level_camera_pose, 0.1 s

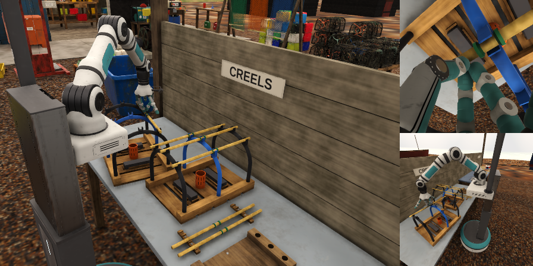R -293 670 1617, 0 100 0, -90 0 -44, 2, tips 0 -8 147, 113 -36 129, 7 7 151, -7 7 148, -111 -36 131. Base. Camera 967, 2 45 89, 100 -3 0
R427668654500600500410500456002t500500500i500500500m500500500r500500500l500500500 B500500500

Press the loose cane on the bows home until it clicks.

R427668654500600500410500456000t500510494i498500502m489487491r509489494l499499499
